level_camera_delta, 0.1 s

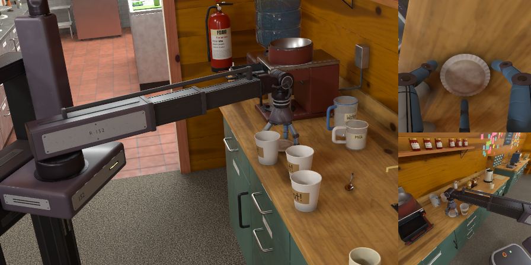R 247 817 1699, 0 100 0, 99 0 15, 113, tips 0 -64 147, 56 32 146, -56 32 147. Camera 837, -3 40 91, 100 8 0

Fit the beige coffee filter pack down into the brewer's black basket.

R500504500500500500501t500501500i500500501m500500500
